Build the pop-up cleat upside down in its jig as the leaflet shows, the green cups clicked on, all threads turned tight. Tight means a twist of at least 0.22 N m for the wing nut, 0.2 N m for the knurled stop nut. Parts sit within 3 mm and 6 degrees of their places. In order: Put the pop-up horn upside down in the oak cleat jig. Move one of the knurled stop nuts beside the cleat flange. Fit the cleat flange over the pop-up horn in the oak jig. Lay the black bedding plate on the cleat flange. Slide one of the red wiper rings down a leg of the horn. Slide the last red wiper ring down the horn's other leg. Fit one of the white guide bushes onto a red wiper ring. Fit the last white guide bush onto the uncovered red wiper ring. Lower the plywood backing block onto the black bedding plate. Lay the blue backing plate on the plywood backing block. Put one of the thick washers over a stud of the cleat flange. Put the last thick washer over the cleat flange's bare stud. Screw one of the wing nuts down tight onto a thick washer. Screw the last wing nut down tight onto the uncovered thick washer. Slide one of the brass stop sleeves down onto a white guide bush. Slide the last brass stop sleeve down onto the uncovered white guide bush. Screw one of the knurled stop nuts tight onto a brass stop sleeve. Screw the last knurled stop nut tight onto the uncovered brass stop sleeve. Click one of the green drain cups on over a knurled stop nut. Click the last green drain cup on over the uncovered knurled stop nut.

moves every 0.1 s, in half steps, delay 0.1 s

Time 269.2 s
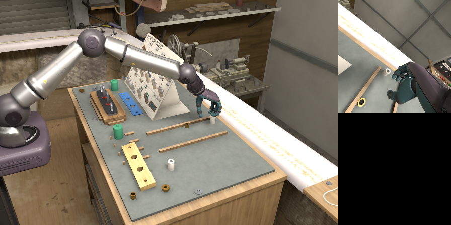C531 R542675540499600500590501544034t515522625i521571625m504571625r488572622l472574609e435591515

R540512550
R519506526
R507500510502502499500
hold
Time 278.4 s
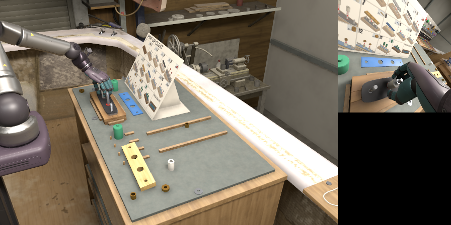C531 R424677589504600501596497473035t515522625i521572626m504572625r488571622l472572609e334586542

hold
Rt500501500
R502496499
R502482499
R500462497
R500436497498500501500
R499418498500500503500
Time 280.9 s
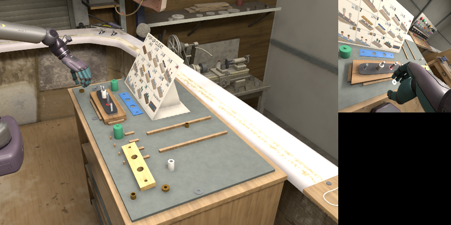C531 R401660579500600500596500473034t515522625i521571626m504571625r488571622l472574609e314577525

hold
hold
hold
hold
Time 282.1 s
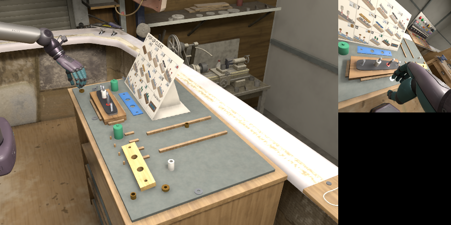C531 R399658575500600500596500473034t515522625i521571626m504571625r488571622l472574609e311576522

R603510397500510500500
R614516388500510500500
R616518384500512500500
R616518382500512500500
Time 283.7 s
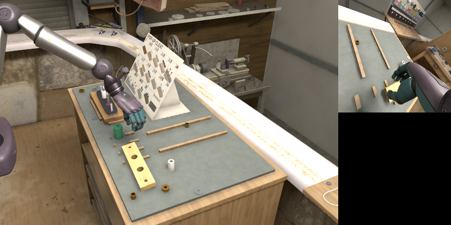C531 R467668507500600500588500452034t515522625i521571626m504571625r488571622l472574609e365572521

R616518382500512500500
R615518383500510497500
R613516384500510497500
R608518387500510497500
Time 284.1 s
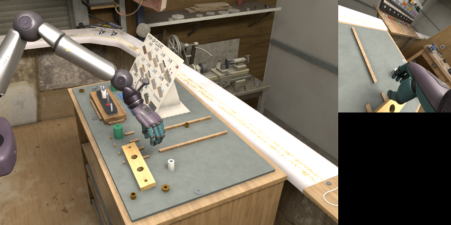C531 R488672487499600500584500446034t515522625i521571626m504571625r488571622l472574609e385577515

R587528409
R561536435500506500500
R531530465
R513518483
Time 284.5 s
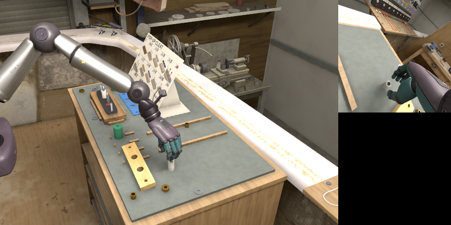C531 R501676473499600500582500442034t515522625i521571626m504571625r488571622l472574609e400584506

hold
hold
hold
R500514500
R501530502
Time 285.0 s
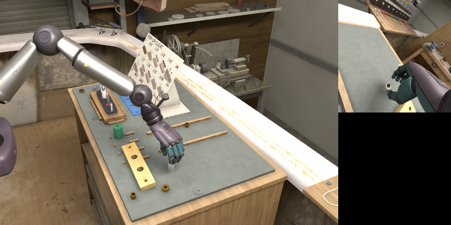C531 R502678472500600500581500442034t515522625i521571626m504571625r488571622l472574609e402586506

R501544502
R501548502
R499542498
R499532498
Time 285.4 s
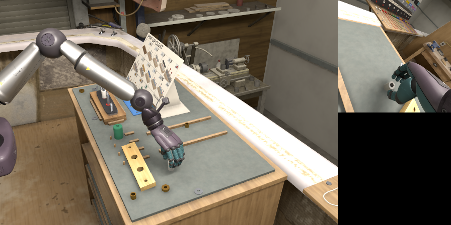C531 R503682472500600500581500442034t515522625i521571626m504571625r488571622l472574609e404589506

hold
hold
hold
hold
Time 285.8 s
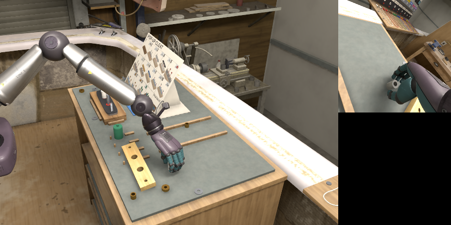C531 R503687472500600500581500442034t515522625i521571626m504571625r488571622l472574609e405591507

hold
hold
R497500500
R498500501
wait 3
Rt500506500i500494500m500495500r500495500l501495500
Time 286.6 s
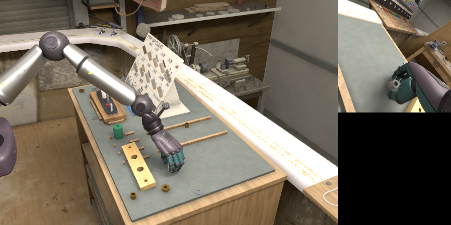C531 R503688472500600500581500442034t515522625i521571626m504571625r488571622l472574609e405591507

hold
Rt500506500i500494500m500495500r500495500l500495500
Rt500505500i500494500m500495500r500495500l500495500
Rt500505500i500494500m500495500r500495500l500495500
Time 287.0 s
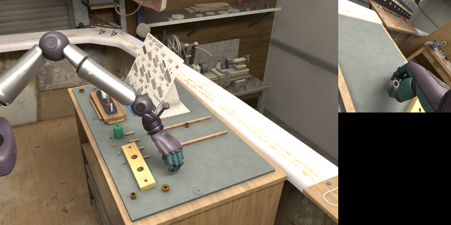C531 R503688472500600500581500442021t515529625i521565626m504566625r488566622l472568609e405591507

Rt500505500i500494500m500495500r500495500l500495500
Rt500500499i500499499m500495500r500495500l500495500
Rt500505499i500497499m500500499r500494500l500493500
Rt501510497i500495498m500500499
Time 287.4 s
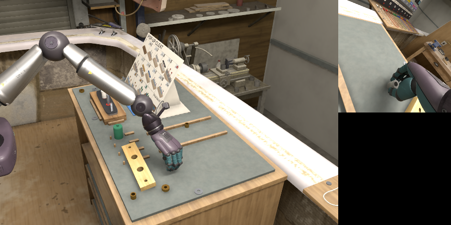C531 R503688472500600500581500442017t515529625i521561626m504561626r488559622l472562609e405591507

Rt501513497i500494499m501499499
R499496498t501509497
R497486500t501508498i499494498m500497499
R494472505502498499500i499493498
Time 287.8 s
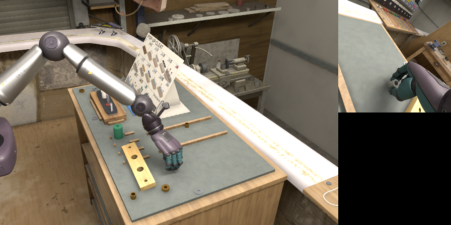C531 R503688472500600500581500442015t515532624i522561626m504563625r488556622l472557609e405591507

R474462532502488499500t501509498
R451458561502476499500
R429460592500464500500
R416460612500458500500
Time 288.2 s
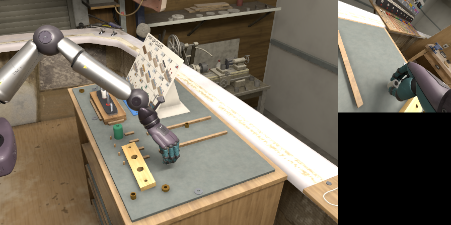C531 R499682478500600501585500448015t515532624i521561626m504563625r488556622l472557609e401586507

R409458619500456500500m501497499
R407458623500454500500t501510497
R404458623500454500500
R406458622500452500500
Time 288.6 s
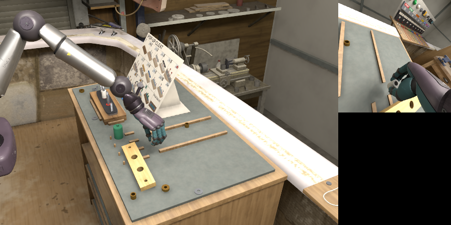C531 R487677494500600500594500467015t515532624i521561626m504563625r488556622l472557609e388575509

R406458622500452500500
R407460623500452500500t502511497i499492497m500496498
R407460623501452502500
R407460623501454502500
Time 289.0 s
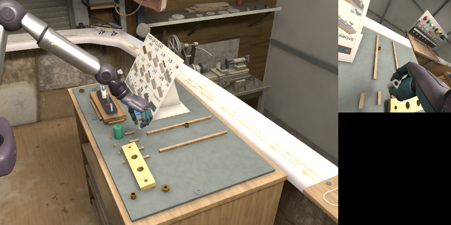C531 R471670516501600500600499495014t515532624i521561626m504562625r488556622l472557609e374566507

R406458622501454502500
R406458622500454500500
R406458622500452500500
R406458622500452500500
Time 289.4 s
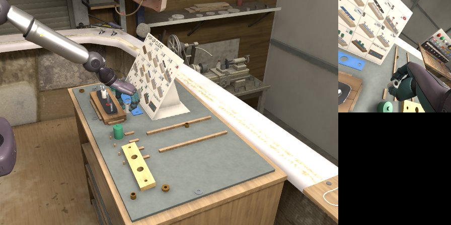C531 R457663536500600500598500520014t515532624i521561626m504562625r488556622l472557609e364560503

R406458622501452502500
R408458621501454502500
R408458618501454502500
R413462611500458500500
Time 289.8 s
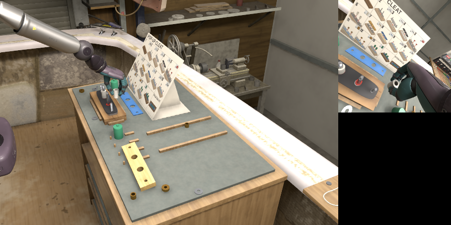C531 R445658554500600500591500542014t515532624i521561626m504562625r488556622l472557609e358557500

R431482588500466500500
R451504558500476500500
R474514529
hold
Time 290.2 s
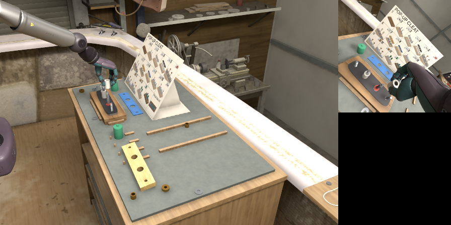C531 R433655570500600499580500560014t515532624i521561626m504562625r488556622l472557609e357557499

hold
hold
hold
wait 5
R497510500506500501500
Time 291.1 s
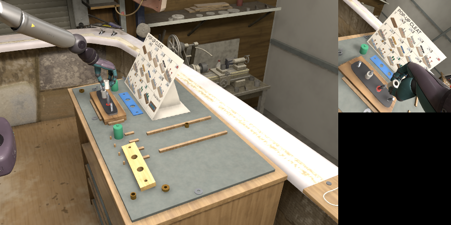C531 R432656571500600500579500561014t515532624i521561626m504562625r488556622l472557609e357557500

R495520504508500501500t500511497
R495530504508500501500
R497530502
R497530500
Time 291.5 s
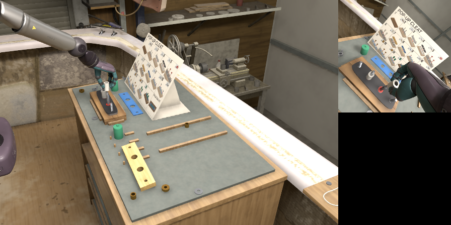C531 R431659572500600503579499561014t515532624i521561626m504562625r488556622l472557609e359558500

R499528498
R498526497
R499528498
R499536498
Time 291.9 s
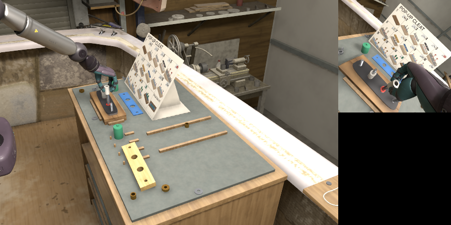C531 R431664572499600504579498561014t515532624i521561626m504562625r488556622l472557609e360559502

R499546498
R498554497
R499556496
R499548496
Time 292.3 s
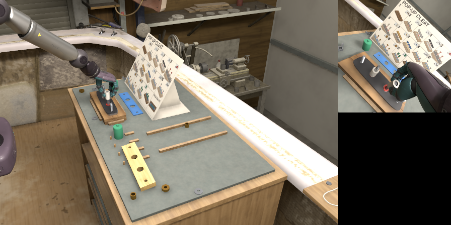C531 R431671572499600504579498561014t514532624i521561626m504562625r488556622l472557609e363561506

R500536497
R499522496
hold
hold
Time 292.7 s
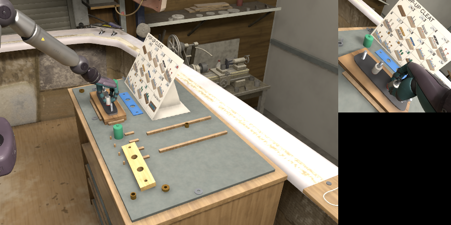C531 R431677572499600504579498561014t515532624i521561626m504562625r488556622l472557609e365563509

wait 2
Rt501506499i500496499m500498500
Rt500499500i500499500m500499500
Rt500498500i500502500m500502500r500502500l500502500
Rt500496500i500504500m500504500r500505500l500505500
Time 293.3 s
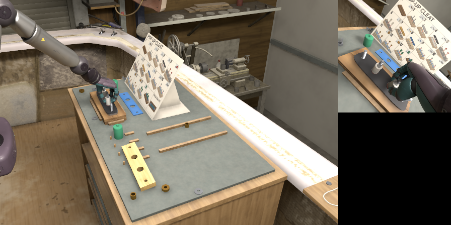C531 R431677572499600504579498561016t515531625i521562626m504563625r488556622l472557609e365563509

Rt500490500i500511500m500511500r500516500l499514500
R499498498t500479500i499523499m500520500r500522500l501521501
Rt500478499i500522499m500518500r500525500l500524500
Rm500513500l500518499
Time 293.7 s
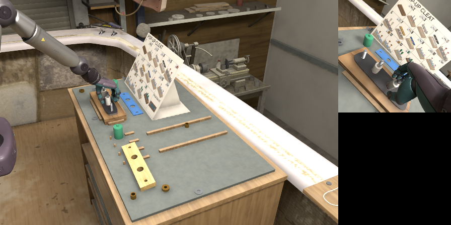C531 R431677572499600504579498561040t515520625i521574626m504575625r488571622l472572610e365563509

Ri500505500m500506500r500509500l500509498
Rt500498500l501503499
Rl501502499
Rl501500500
hold
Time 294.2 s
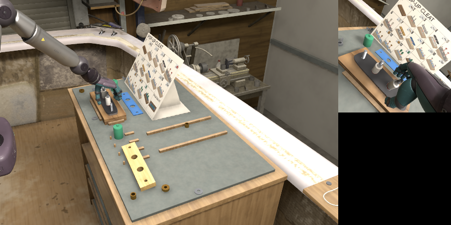C531 R431677572499600504579498561068t515505624i521589625m504588625r488588622l473590609e365563509

hold
R500484497l499500500
R500460497
R502430493l500501500
R504406485502502499500l500501500
R515410459502504499500
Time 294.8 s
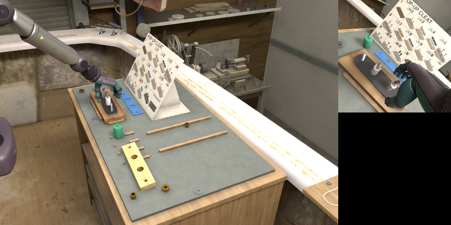C531 R431673572499600504579498561068t515505624i521589625m504588625r488588622l472590609e364562507

R531440417502506496500
R548476380502510496500
R558502357502512496500
R561514350502512496500
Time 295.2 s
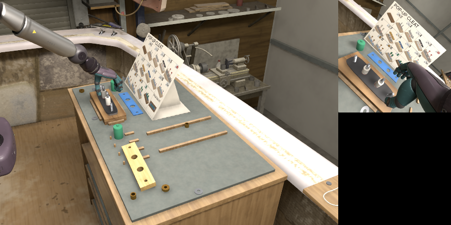C531 R435662563501600505581496559068t515505624i521589625m504588625r488588622l472591609e361557496

R560520349502512493500
R559520352502512493500
R557520356502512493500
R555518360501512494500
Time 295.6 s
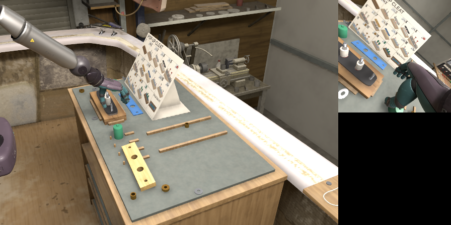C531 R445665540504600506584493553068t515505624i521589625m504588625r488588622l472591609e367555483

R556518361501512494500
R557520358502512496500
R559520354504512495500
R561522348502512493500
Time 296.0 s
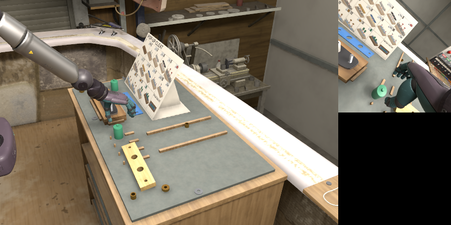C531 R453668518508600506587491548068t515505624i521589625m504588625r488588622l472591609e374556468

R562522345502514493500
R563522344502514493500
R561520348502514493500
R559520354501512494500
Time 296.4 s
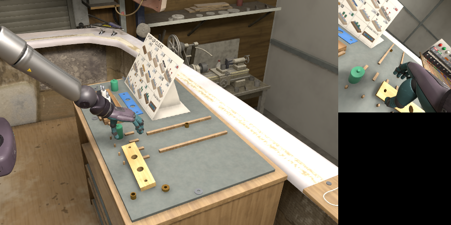C531 R463672495511599507590487542068t515505624i521589625m504588625r488588622l472591609e380560449

R544528385501510494500
R529536421
R513532458
R506520481
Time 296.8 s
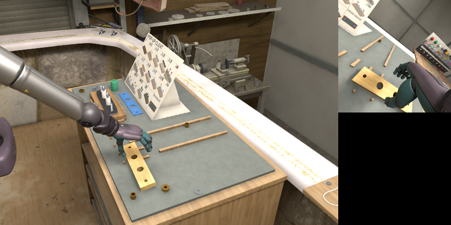C531 R471676475514599507592484537068t515505624i521589625m504588625r488588622l472591609e382567433

hold
hold
hold
hold
hold
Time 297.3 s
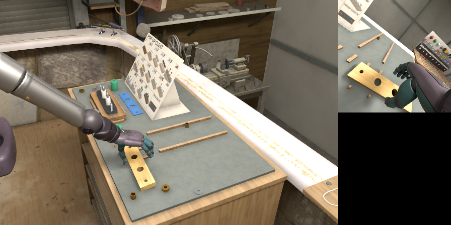C531 R472679473515599507592484536068t515505624i521589625m504588625r488588622l472591609e384569431

R497498502
hold
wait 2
R497516502
R497532502
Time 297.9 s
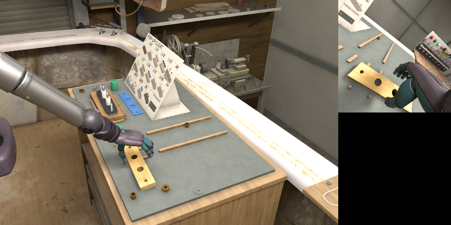C531 R472679473515599507592484536068t515505624i521589625m504588625r488588622l472591609e384569431

R498546504
R498546504e532528489
R498540501e526526488
R497530500e520520490
